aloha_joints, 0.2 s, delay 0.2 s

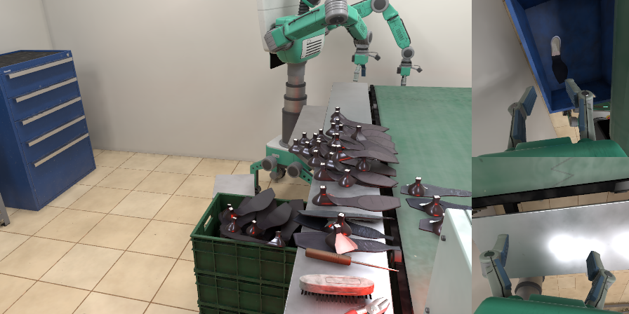R joints 117 11 61 110 109 61 -93, 399 -32 866, 0 0 -100, 0 -100 0, 116. L joints 118 14 -6 88 -1 -29 1, 535 426 726, 0 0 -100, 26 -96 0, 52. Torso joints 237. Base. Camera 1036 -2113 1368, -53 74 -41, 82 56 -4
[2.057, 0.242, -0.111, 1.537, -0.024, -0.499, 0.023, 0.45, 2.036, 0.191, 1.073, 1.918, 1.911, 1.070, -1.619, 1.00, 0.237, 0.000, 0.000, 0.000]

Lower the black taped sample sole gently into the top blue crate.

done
